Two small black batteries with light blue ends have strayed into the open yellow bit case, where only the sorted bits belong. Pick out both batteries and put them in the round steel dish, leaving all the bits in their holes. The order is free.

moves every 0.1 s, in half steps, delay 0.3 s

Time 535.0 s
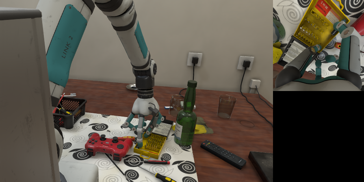C522 R515611421509598482421517559021t500502645i569477648m516522608r484522608l474492608e476480365

Ri495502499
Ri495502499
hold
hold
hold
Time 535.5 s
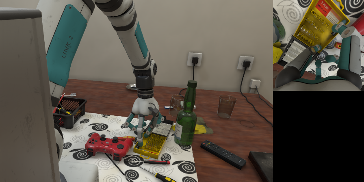C522 R516611421509598482421517559021t500502645i564479647m516522608r484522608l474492608e476480365

hold
hold
hold
hold
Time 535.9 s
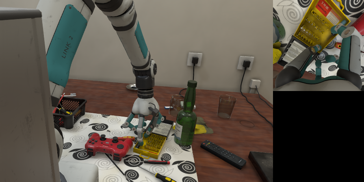C522 R516611421508598482421517559021t500502645i561480646m516522608r484522608l474492608e476480365

hold
hold
R500504498494502502500
R500506500488504503500
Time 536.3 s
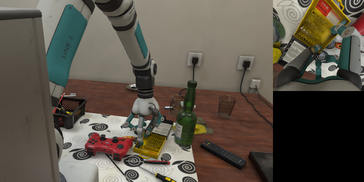C522 R516611421508598482421517559021t500502645i561481646m516522608r484522608l474492608e476480365

R500506500490508503500
R500506498492510504500
R500506498494510504500
R500506498498508502500
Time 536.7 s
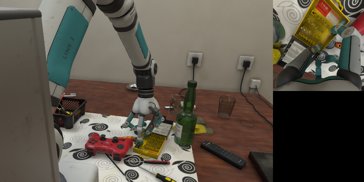C522 R516611421507597478422519560022t500503645i561481646m516522608r484522608l474492608e477482367

R500506496500506500500
R498506496
hold
hold
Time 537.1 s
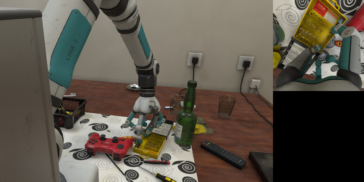C522 R516611421504596474426520564022t500503645i561481646m516522608r484522608l474492608e478484369

hold
hold
R498506496502502500500
R498506496504502498500
hold
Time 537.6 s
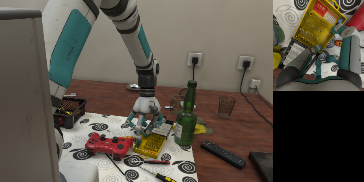C522 R516611421504597474427521565022t500503644i561481646m516522608r484522608l474492608e478483369

R500506496502500500500
hold
hold
hold
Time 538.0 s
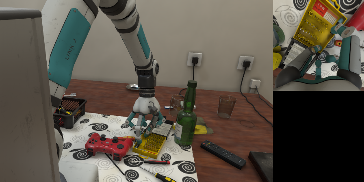C522 R515611421505597476428520566022t500503644i561481646m516522608r484522608l474492608e478483369

hold
hold
hold
hold
Ri490503500
